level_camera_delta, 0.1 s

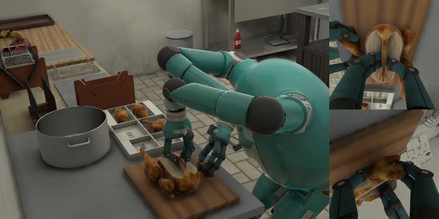R 83 731 1129, -50 61 -61, 40 -47 -79, 49, tips 0 -38 145, 12 32 146, -12 25 145. L 3 691 1113, 0 100 -1, -90 0 -45, 0, tips 0 6 144, 12 -7 146, -12 -7 146. Base. Camera 804, -3 42 91, 100 6 0

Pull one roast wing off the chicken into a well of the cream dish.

R497480531507500494485t500533490i500473493m500485496 L500499500500500500500t500477487i500526484m500520490 B500500500
